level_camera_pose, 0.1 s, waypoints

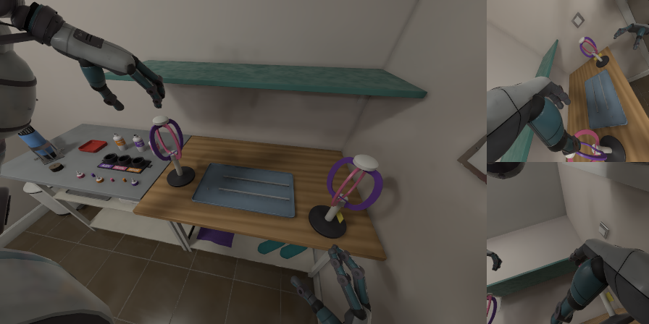R 180 472 127, -47 -8 88, 52 -83 20, 119, tips 21 -14 152, 30 130 154, 6 130 154. L -285 166 437, -1 94 33, -98 7 -20, 80, tips 21 -7 153, 34 -108 155, 9 -108 155. Base. Head 24 41. Camera 597, 0 66 75, 100 0 0
R545618282453492588552417520119t500500500i500500500m500500500 L429541359499594533402507480080t500500500i500500500m500500500 B500500500 E500500

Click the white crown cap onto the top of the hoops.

done
